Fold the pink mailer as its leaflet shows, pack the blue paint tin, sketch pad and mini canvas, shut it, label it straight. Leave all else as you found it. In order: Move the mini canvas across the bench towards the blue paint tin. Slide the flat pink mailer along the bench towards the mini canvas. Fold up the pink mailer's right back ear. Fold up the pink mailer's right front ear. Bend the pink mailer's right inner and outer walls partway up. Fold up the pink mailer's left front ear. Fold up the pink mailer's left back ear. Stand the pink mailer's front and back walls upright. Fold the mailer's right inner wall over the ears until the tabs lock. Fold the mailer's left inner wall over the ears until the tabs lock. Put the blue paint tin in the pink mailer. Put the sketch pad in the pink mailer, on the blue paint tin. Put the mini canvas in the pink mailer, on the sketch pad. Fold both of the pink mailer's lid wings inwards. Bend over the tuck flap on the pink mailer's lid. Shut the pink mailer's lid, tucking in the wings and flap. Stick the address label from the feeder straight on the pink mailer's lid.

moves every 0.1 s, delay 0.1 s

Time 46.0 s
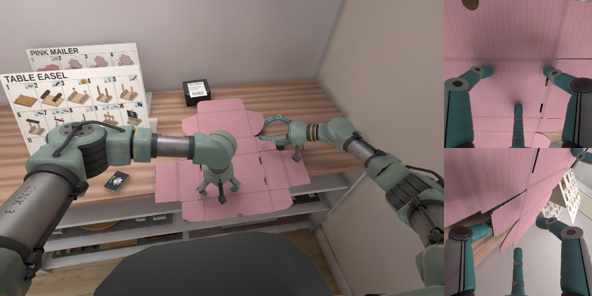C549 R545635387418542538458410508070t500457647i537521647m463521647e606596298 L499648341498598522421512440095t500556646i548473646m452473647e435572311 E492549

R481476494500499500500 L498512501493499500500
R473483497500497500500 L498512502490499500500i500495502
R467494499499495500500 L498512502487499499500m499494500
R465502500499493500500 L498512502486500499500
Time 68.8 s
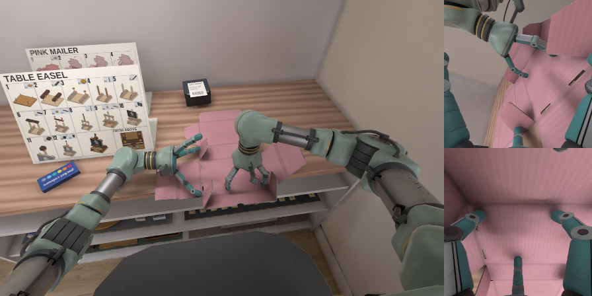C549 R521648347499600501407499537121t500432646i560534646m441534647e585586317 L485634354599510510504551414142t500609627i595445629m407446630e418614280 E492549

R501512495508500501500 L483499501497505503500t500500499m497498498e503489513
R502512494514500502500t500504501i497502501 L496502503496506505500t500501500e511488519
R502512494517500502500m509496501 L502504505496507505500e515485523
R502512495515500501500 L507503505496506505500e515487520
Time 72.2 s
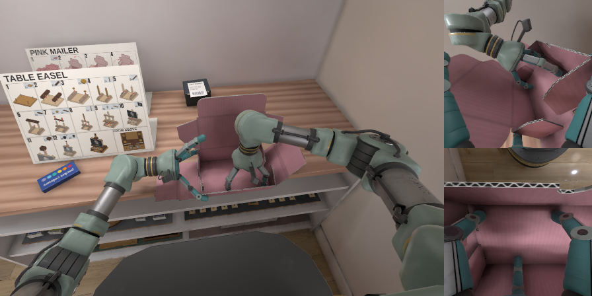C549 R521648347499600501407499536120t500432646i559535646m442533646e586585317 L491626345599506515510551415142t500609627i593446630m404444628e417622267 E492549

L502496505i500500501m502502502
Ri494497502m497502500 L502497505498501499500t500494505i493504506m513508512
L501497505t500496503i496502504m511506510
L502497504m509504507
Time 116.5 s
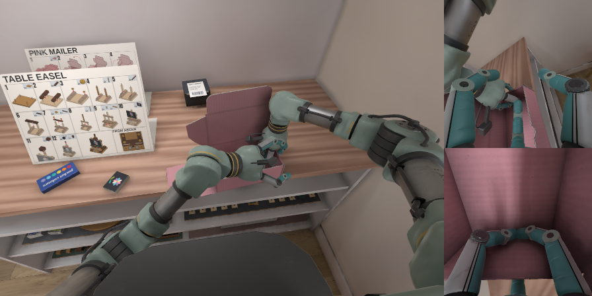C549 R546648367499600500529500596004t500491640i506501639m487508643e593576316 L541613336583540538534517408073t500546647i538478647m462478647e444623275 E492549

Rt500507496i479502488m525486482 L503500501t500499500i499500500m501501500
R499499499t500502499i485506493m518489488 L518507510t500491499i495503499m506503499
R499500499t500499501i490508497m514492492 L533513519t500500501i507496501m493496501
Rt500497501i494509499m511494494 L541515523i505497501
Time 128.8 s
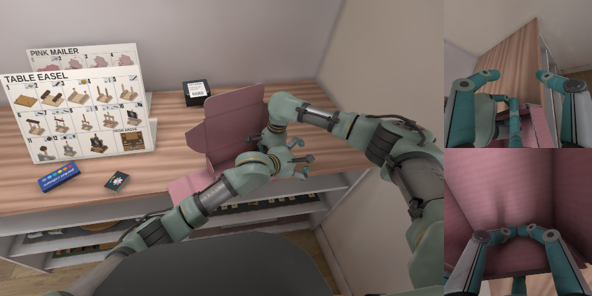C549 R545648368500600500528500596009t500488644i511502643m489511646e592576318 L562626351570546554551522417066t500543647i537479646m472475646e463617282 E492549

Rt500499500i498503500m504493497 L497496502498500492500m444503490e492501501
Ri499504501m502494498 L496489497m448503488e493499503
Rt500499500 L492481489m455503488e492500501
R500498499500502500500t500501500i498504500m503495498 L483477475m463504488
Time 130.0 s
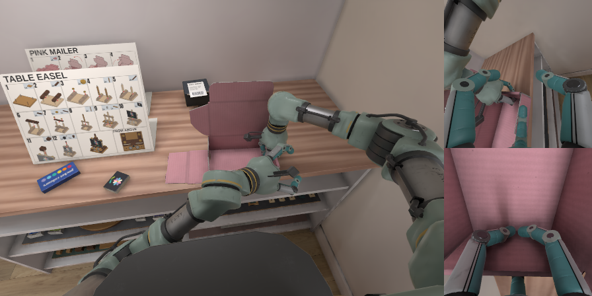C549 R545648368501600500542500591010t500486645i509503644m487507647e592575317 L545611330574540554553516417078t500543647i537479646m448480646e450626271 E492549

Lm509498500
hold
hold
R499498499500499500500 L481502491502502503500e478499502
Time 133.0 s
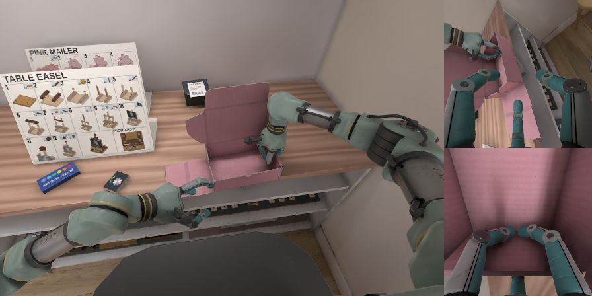C549 R545648366501600500527500596010t500486645i510503644m487507647e593576316 L488626315567557547524544413070t500543647i537479646m462478647e389610254 E492549

R501487493t500479501i521514503m482510500 L481513503513498515500
R499477497500501503500t500479501i520513502m481511500 L481514503513498515500
R498469496499500505500t500488501m487507501 L481514504513499515500
R498462494500496507500t500496500 L481515503513499515500
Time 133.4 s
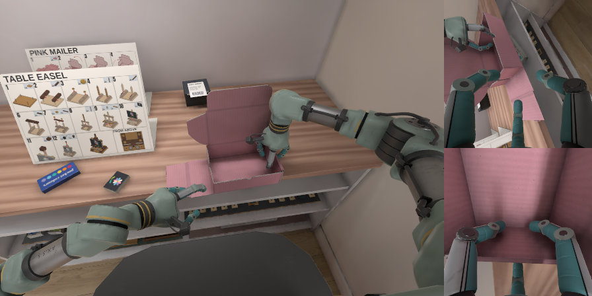C549 R545643363499600500527500596052t500465647i529517647m471517647e596574316 L481632317555560558516561422070t500543647i537479646m462478647e388611250 E492549

R497459491500489508500i502501500 L481514503513498515500
R498459490501484508500 L481514503513498515500
R497463491501481506500 L481514503513498515500
R494476494502480503500 L481515503513498515500
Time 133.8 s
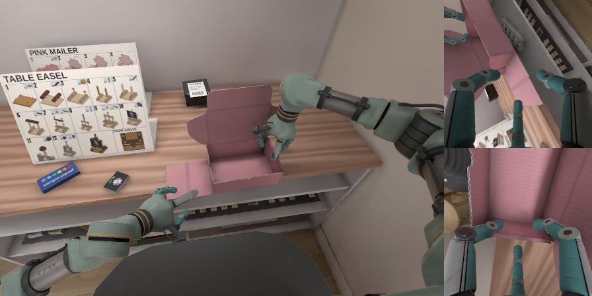C549 R544629361489599500514502599058t500463647i532519647m468518647e602567314 L473637319543559568504574433070t500543647i537479646m462478647e388614244 E492549

R491489497501479500500 L482514503513498514500e501505487
R489499499501478498500 L488510502509499510500
R488501500501478497500 L494504501
R489501500502478496500
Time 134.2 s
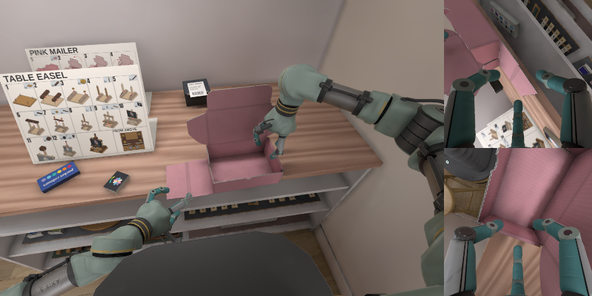C549 R541625360489599498487500599058t500463646i532519647m468518647e602565315 L467642320533555577493583444070t500543647i537479646m462478647e388615239 E492549

R489501499502479496500
R489500499502479497500
R489500499502479497500
R489501500502479497500
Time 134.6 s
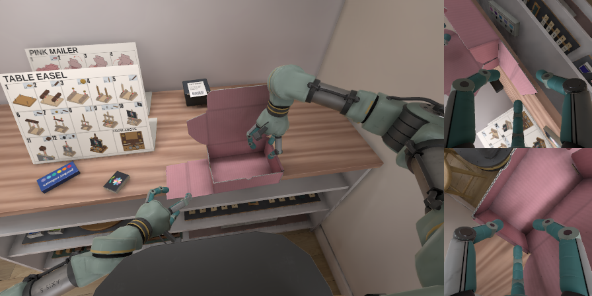C549 R537625360494600498461499592058t500463646i532519647m468518647e597566318 L467642320533555577493583444070t500543647i537479646m462478647e388615239 E492549

R489501499502479497500
R489501499502479497500
R490500499502480497500
R493500499501486497500
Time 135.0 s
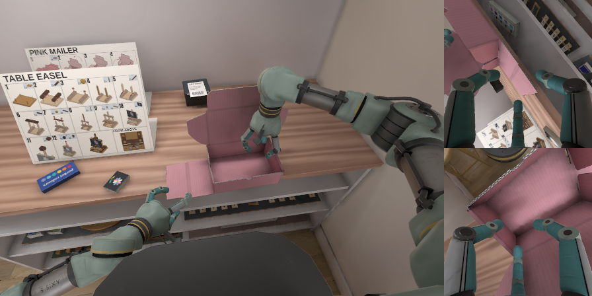C549 R533626360498600500438499579058t500463646i532519647m468518647e593567319 L467642320533555577493583444070t500543647i537479646m462478647e388615239 E492549

hold
hold
hold
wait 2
R501499499
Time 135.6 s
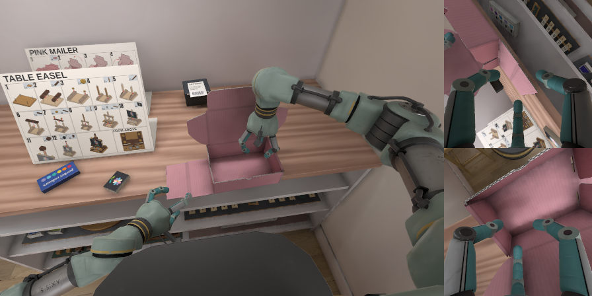C549 R532626360500600500431500573058t500463646i532519647m468518647e590567320 L467642320533555577493583444070t500543647i537479646m462478647e388615239 E492549

hold
hold
R501498499
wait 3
R501516493501502500500
R502533488501504500500e503526491
R503548487500504500500
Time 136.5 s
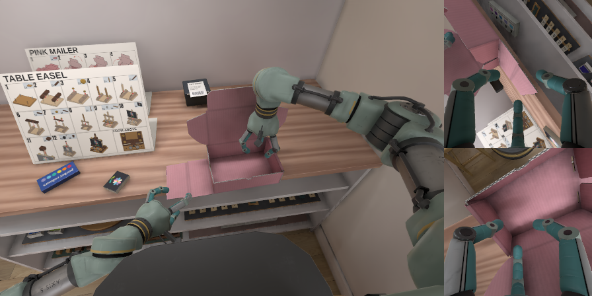C549 R533627360500600501432500573058t500463646i532519647m468518647e591568320 L467642320533555577493583444070t500543647i537479646m462478647e388615239 E492549

R502548493
R501540498
R500528499
R500518499
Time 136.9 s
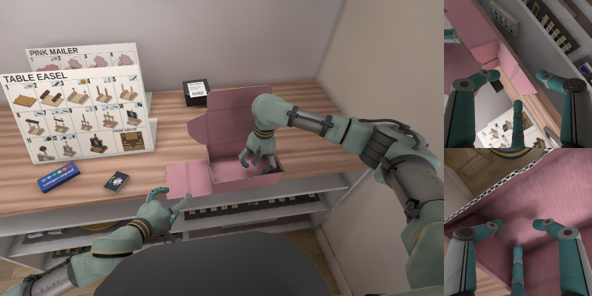C549 R533645357501600500435500576058t500463646i532519647m468518647e590580317 L467642320533555577493583444070t500543647i537479646m462478647e388615239 E492549

R499513498
R500510498m500501500
hold
Rm501502500
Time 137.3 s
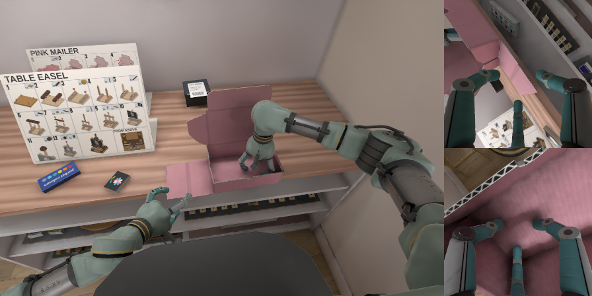C549 R533648358500600501434499576058t500463646i532518646m468517646e590582317 L467642321533555577493583444070t500543647i537479646m462478647e388615240 E492549

hold
Rt500500501i500502502m501503501
Rt500502500i497500500m504500500 L500500500501500501500
Rt500505499i493497499m508497499 L497507504503500505500
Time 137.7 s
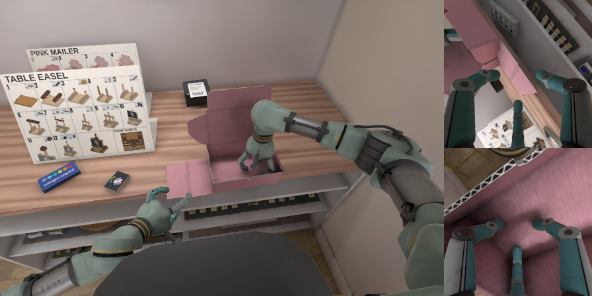C549 R533648358500600501434500576058t500463646i532517646m468517646e589582317 L467642321533555577493583444070t500543647i537479646m462478647e388615240 E492549

Rt500507498i491496498m509496498 L494513508505501509500
Rt500506499i492497499 L493513516505501509500
Ri495498500m504498500 L494507522503501506500
Rt500504501i500500501m499500501 L495502528
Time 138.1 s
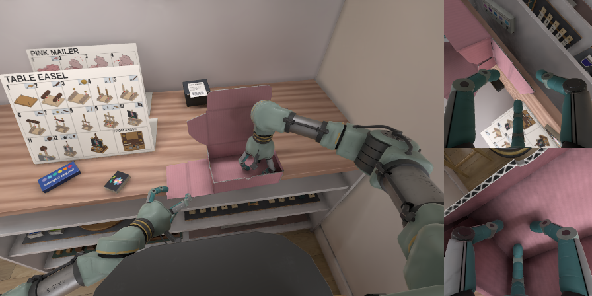C549 R533649358501600500434500575048t500464645i526515644m474515645e589582317 L466646324529554579485584448070t500543647i537479646m462478647e389616240 E492549

Rt500503500i501501501m497502501 L497497529
Rt500502500i502501501m496503501 L499485522499499500500
R500508498501501501500i503502501m495503501 L502472513497498500500e501492525
Rt500501501 L507464507495498500500
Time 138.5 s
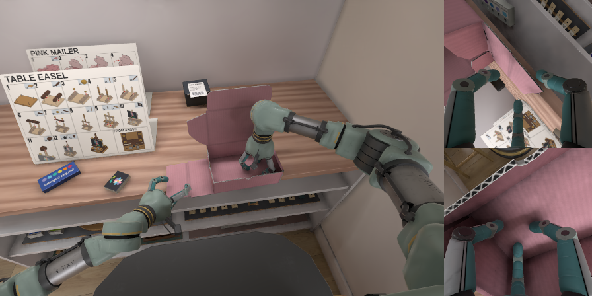C549 R533649358501600500434501575047t500464645i526515644m475514645e589582317 L464645333528554580484584449070t500543647i537479646m462478647e390615247 E492549

Ri504503502m495503502 L512463507494497501500
L518465509494497501500
R500508498t500500501 L522467510494497500500
Ri504503502m496503502 L526469511494497500500
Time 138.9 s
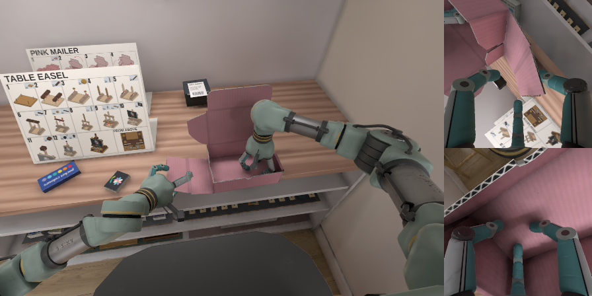C549 R533648358501600500435501576049t500464646i527515645m474515645e589582317 L467633336525559577485581443071t500544647i537479646m462478647e393613257 E492549

L529472511494496500500
L531475512494496500500t500498499
L533478512494496500500e543497539
L534481513494496500500
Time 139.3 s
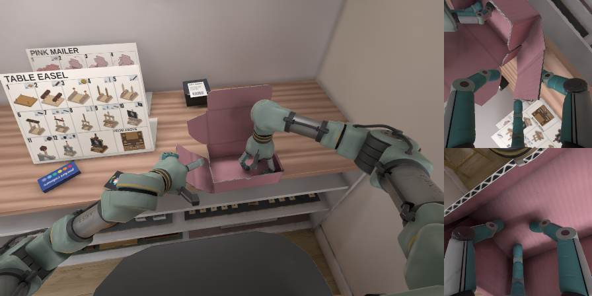C549 R533648358501600500435500576050t500463646i527515645m473515645e589582317 L476623340522564573487576437071t500544647i537479646m462478647e405613271 E492549

Rm496503501 L535484513494495499500
L531489512492494498500
L526493511490493495500
L518496510488491493500t500498500
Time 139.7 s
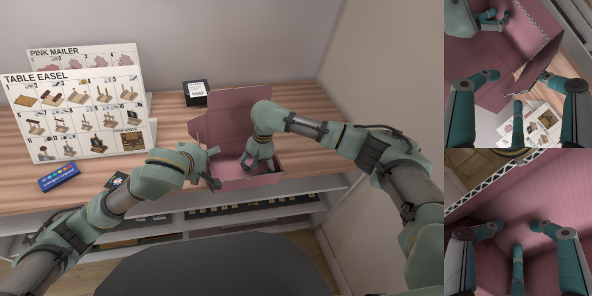C549 R533648358501600500435500576050t500464646i527515645m473516645e589582317 L488617344519570569492571430070t500543646i537479646m462478647e421612283 E492549

L512499509486489490500
L508501508485488490500t500498501
L508503507484488489500t500499501
L508503507484489489500
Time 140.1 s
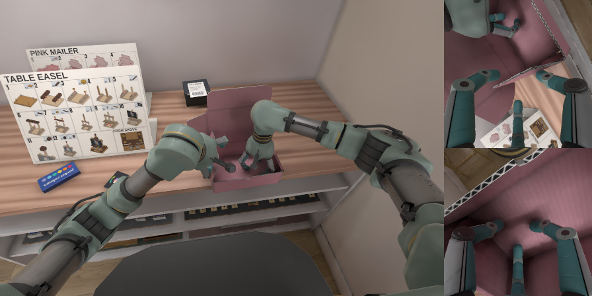C549 R533648358501600500435500576051t500464646i527515645m472516645e589582317 L493617347518579559508558419070t500543646i537479646m462478647e431610288 E492549

L508505507484489489500
L508507506484488490500
L507509505483487491500t500501500
L506511505483487491500t500502500
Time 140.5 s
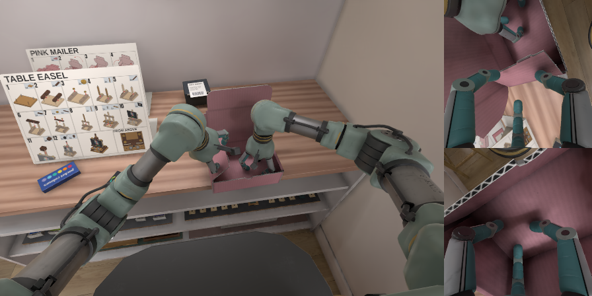C549 R533648358501600500435500576051t500464646i527515645m472516645e589582317 L496619349521587545526539412069t500541647i537479646m462478647e435608291 E492549

L504512505483487492500
L503514504483487493500t500503500
L503513504483487494500t500503500
L502515503483487495500t500503500
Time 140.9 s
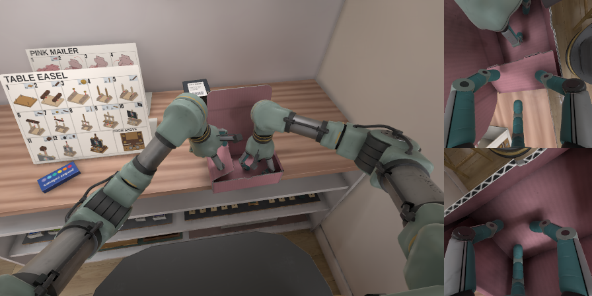C549 R533648358501600500435500576051t500464646i527515645m472516645e589582317 L498623351525593529543516411069t500542647i537479646m462478647e438605294 E492549

L501517502483486497500
L500519501483486498500
L500518501485486499500
L499512501490491499500
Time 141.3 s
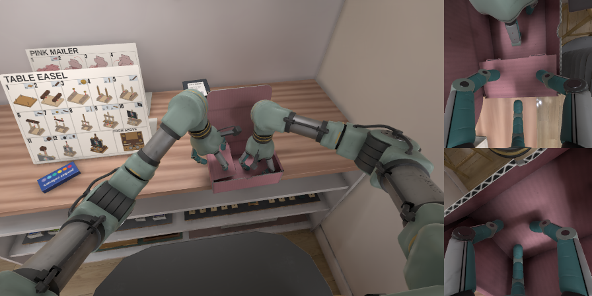C549 R533648358501600500435500576051t500464646i527515645m472516645e589582317 L498629351526596512558495418070t500543646i537479646m462478647e440602297 E492549

L499506500
L499501500499499500500
Lt500499500
hold
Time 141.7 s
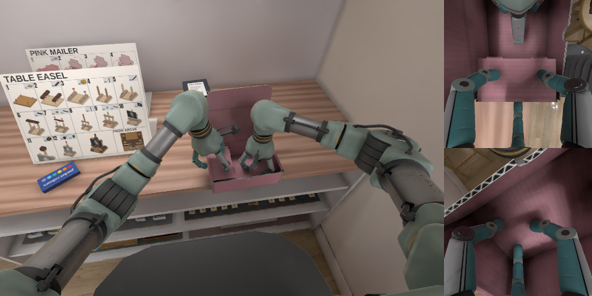C549 R533648358501600500435500576051t500464646i527515645m472516645e589582317 L498633351526596506564487424071t500544647i538479646m462478647e441601297 E492549

Li499499501
L499500501t500496500i496501500m504502500
L497505505499500502500t500495500i495501500
L495510510498500503500t500495500i495502500m504502500
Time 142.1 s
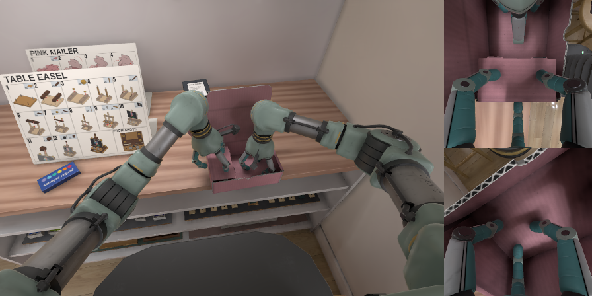C549 R533648358501600500435500576051t500464646i527515645m472516645e589582317 L498633352526596506564487424068t500542647i537480647m464479647e442601297 E492549

L495513509498500505500t500495500i495501500m504503500
L496513505498500506500t500495500i496501500m504503500e512499501
L497514500499500508500t500495500i495500501m505503500
L497515499499500508500t500495500i496500501m505502500
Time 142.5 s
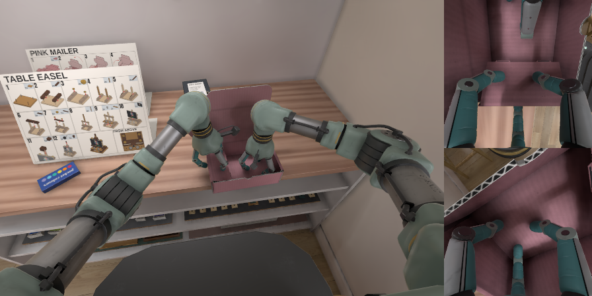C549 R533648358501600500435500576051t500464646i527515645m472516645e589582317 L496637354520598503564490424055t500536647i531485646m468482647e444600298 E492549

L497515499499500508500t500495500i496500501m505502500
L497514499498500507500t500495500i495501500m505502500
L496514499498499507500t500495500i495501500m504503500
L496513499498500508500t500495500i495502500m504503500
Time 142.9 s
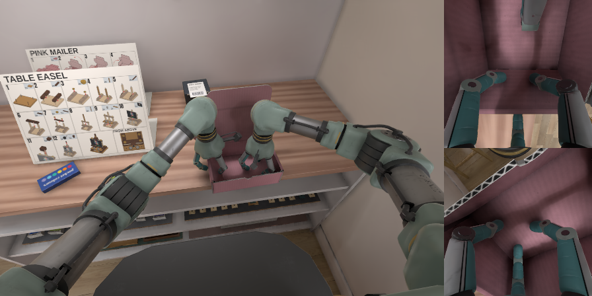C549 R533648358500600500435500576051t500464646i527515645m472516645e589582317 L495642354511599502565494424045t500530647i528485647m474485647e448600298 E492549

L497511499499500508500t500495500i495502500m504503500
L497508499499500507500t500495500i495502500m505503500
L496506499t500495500i495502500m505502500
L494506499t500495500i494502500m501500500
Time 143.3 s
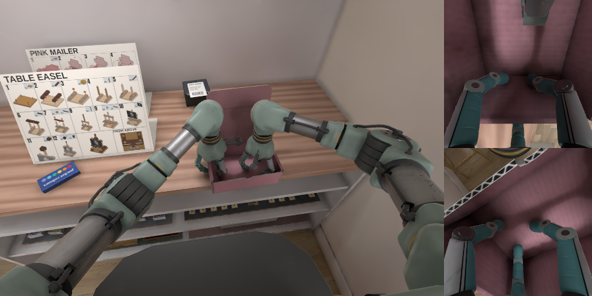C549 R533648358500600500435500576051t500464646i527516645m472517645e589582317 L495646354502600500566499425037t500526647i524487647m478487647e451599299 E492549

L493507498500500502500t500494500
L492508498i493502499m500500499
L492509498t500493499i492503498
Lt500493499
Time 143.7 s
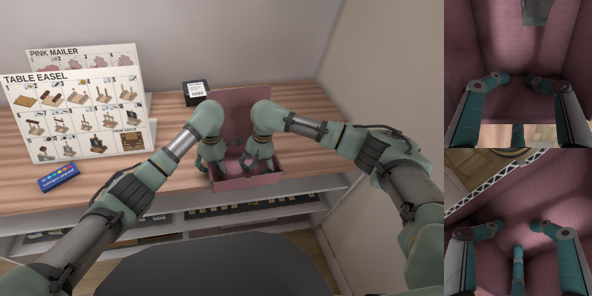C549 R532648358500600500435500576051t500464646i527516645m472517645e588582317 L494646354502600500566499425035t500525648i523489648m477486647e451599299 E492549

Lt500493499i492503499
L491508499t500493499i492502499m500501500
Lt500492499i492502499
Li491503498
L491508499500500502500i490503498
Lt500491498i490503498
Li489503498
L491507499t500490498
L491506499i488503497
Li488504497
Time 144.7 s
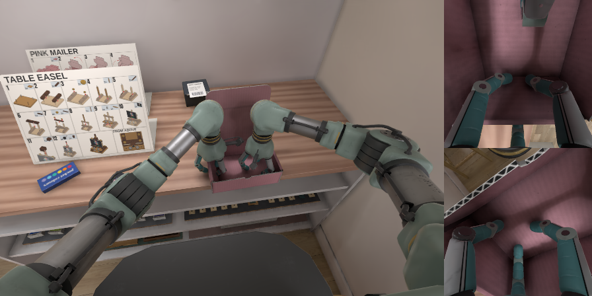C549 R532648358500600500435500576051t500464646i527516645m472517645e588582317 L494646354502600500566498425032t500523649i520492650m477486647e450599299 E492549

L491505499t500489498i487504497
L491504499
Lt500489498i486504497
L492504499t500488497i486504496
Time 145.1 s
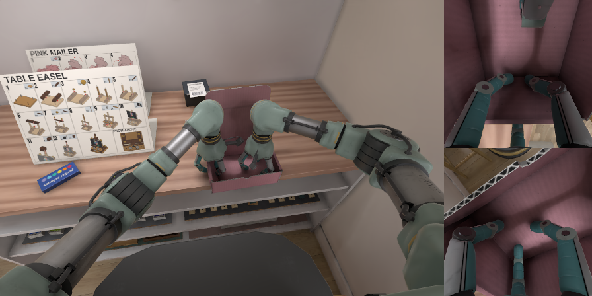C549 R532648358500600500435500576051t500465645i527516645m472517645e588582317 L494645354502600500566498425030t500522649i518493650m476485647e450599299 E492549

Lt500488497i486504496
L492504499t500487497i486504496
hold
Lt500487497
Lt500486496
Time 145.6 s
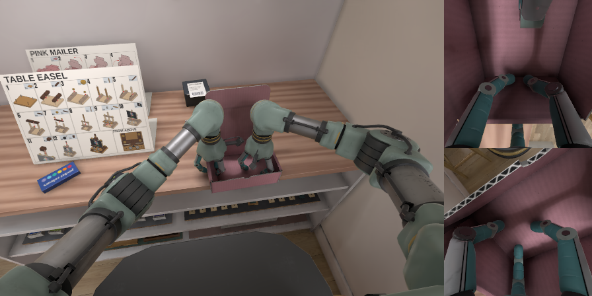C549 R532648358500600500435500576051t500465645i528517645m472518645e588582317 L494645353502600500566498425028t500520650i516495651m476485647e450599299 E492549

Lt500485496
L489505500t500488496i488503495m502503499
L487505500t500479489i474511485m516511492
L485505500t500468481i462518472m529518483
L486504499t500462475i457520461m537524474
L488503499t500467478i464514468
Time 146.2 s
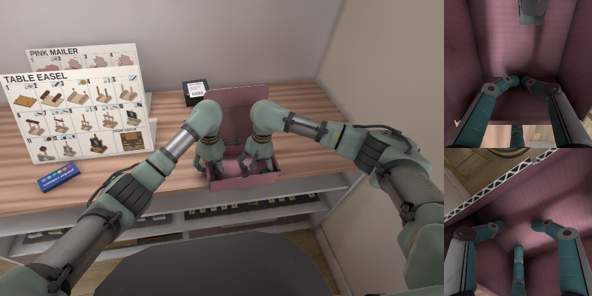C549 R532648358499600501435499576051t500467645i529518645m472518645e588582317 L493646353502600499566498425015t500513648i507503646m479484646e449600299 E492549

L492501498t500471480m528518480
L494499498t500472480m523516482
L493499498
L492499498
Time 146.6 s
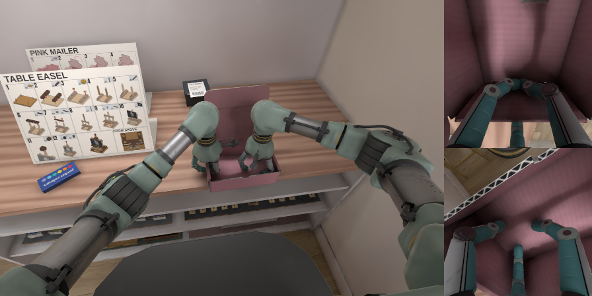C549 R532648358499600501435499576051t500467645i529518645m472518645e589582316 L491646353501600500566499425003t500509646i504501645m488491643e448600298 E492549

L493499499
L497499500
L501499501m523515482
L505499502
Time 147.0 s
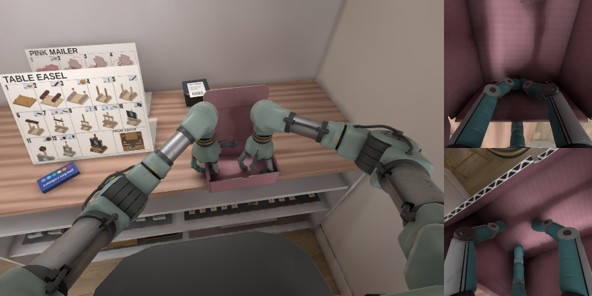C549 R532648358499600501435499576051t500467645i530518646m472518645e589582316 L490646352501600500566499425003t500509646i504501645m488491643e447601298 E492549

L508499502
hold
hold
Lm524517481
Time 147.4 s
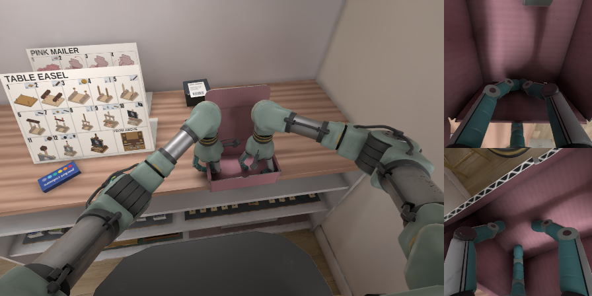C549 R533648358500600501435499576052t500466645i529518645m471517645e590582316 L492646353500600500566500425003t500508646i503500645m487490643e450600299 E492549

L504499499
hold
R501508497i502501501m498501501 Lt500474482i469516472m522515484
R498503497500501500500t500496501i504502501m497502501 Lt500480487i475512480m515512490
R495498499500502500500t500493501i506503501m494503501 Lt500483491i479510486m511509494
R494495504500502500500t500491501i508504501m492504501 L504500499t500486493i483508489m508507496
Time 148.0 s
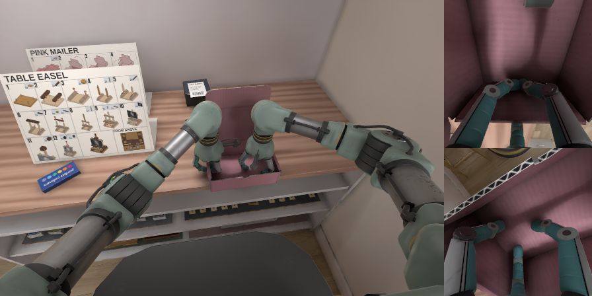C549 R533648358500600501435499576052t500466645i529517645m471517645e590582316 L492646354500600500566500425003t500508646i503500645m487489643e450600299 E492549

R494494509t500492501i508504501 L502501498t500488494i485507491m506506497
R492495509500501500500m495503501 L495502498t500489494i486506492m504505498
R487496505t500499500m498501500 L488502499t500490495i488505493m503504498
R481498503 L481502501m502504499
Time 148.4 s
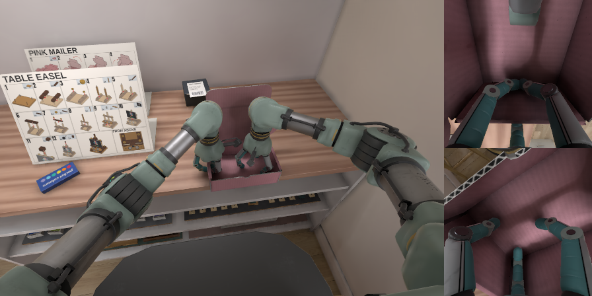C549 R530647360500600501437499577069t500457646i537521646m463521647e586581317 L492646353500600500566500425004t500509647i504500646m486489644e449600298 E492549

R478498503 L477502502t500491495i488505494
R475499504 L474501502i489504494m502504499
R473498504 L471501503m501504499
R471498504 L469501504t500491496i489504495
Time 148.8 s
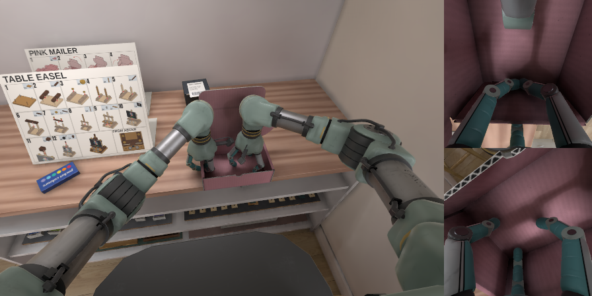C549 R523647361500600500437500577070t500457646i537522646m462521646e580581320 L485647354500600500566500425005t500510647i504500646m486489644e445600298 E492549

R469498504 L467501504i490503495
R469499504 L467501504m501502500
R469499505 L466501504
R470499505 L467501504
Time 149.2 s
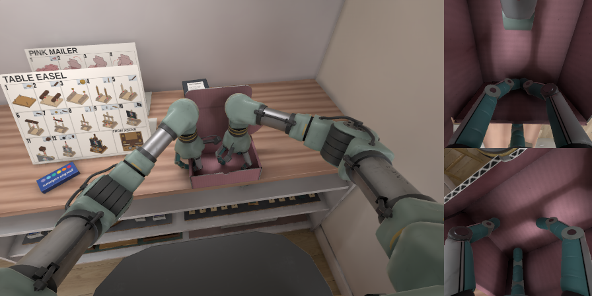C549 R513647363500600500437500577070t500457646i537522646m462521646e570581322 L475647356500600500566500425005t500510647i504500646m485490644e438600297 E492549

R471498504 L468501504
R473498503 L471501503
R476498503 L474500502
R480499503 L477500502500500500500
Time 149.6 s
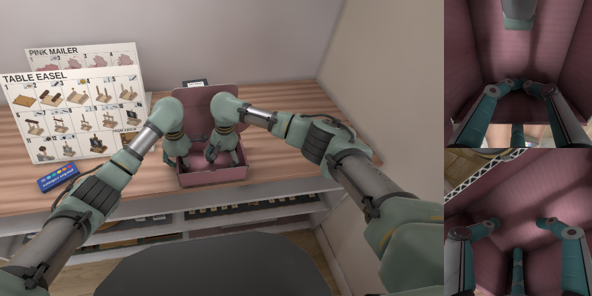C549 R503647365500600500437500577070t500457646i537522646m462521646e559581323 L465647358500600500566500425005t500510647i504500646m485490644e432599297 E492549

R484496501 L481500502
R494482496 L487500501
R504466490500500502500 Li490504495
R511456486500500509500 L498500498
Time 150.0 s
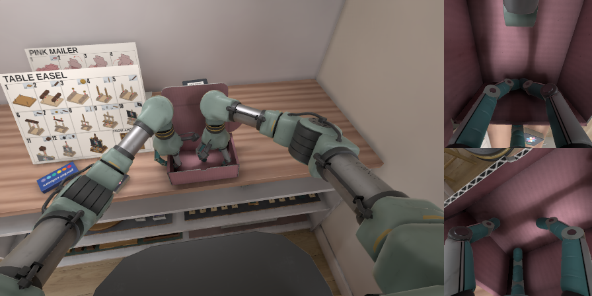C549 R497645366500600500437500577070t500457646i537522646m462521646e553580323 L458647359500600500566500424005t500509647i504499646m485490644e429598296 E492549

R511456485500501515500
R504464485499502520500 Lm502503499
R494471484498504521500
R485480482496506521500
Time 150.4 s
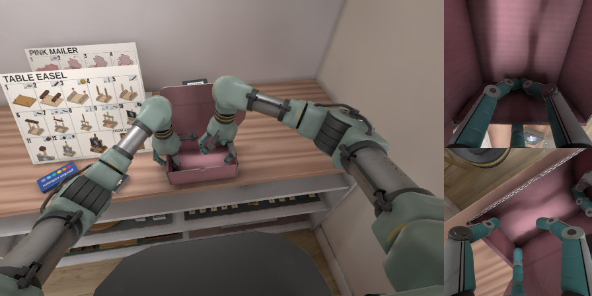C549 R499631361485599501438490578070t500457646i538522646m462521646e568575324 L457647360500600500566500424005t500509647i504499646m485489644e428598296 E492549

R479486481494507520500
R476490480493508520500
R475492480493508520500e507525488
R475491479493508520500e506527487 Le505502500
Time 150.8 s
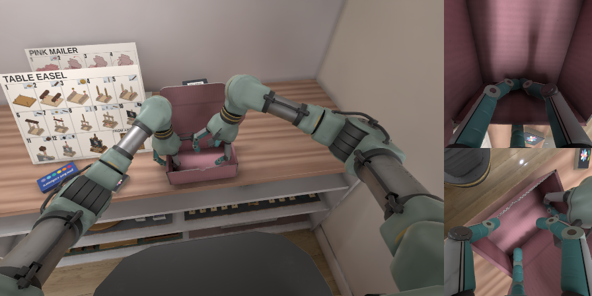C549 R492625355460592497449480584070t500457646i538522646m462521646e576580321 L458647360500600500566500424005t500509647i504499646m485490644e428598296 E492549

R475491480493508520500
R475491480493509520500
R475492480493509520500
R475492479494509520500
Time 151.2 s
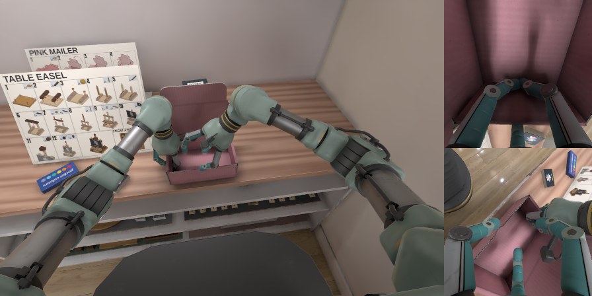C549 R482622348438579495463477590070t500457646i538522646m462521646e579589316 L457647360500600500566500424005t500509647i504499646m485490644e429599296 E492549

R475492479494508520500
R474492479494508520500
R474492479493508520500
R474492479493509520500
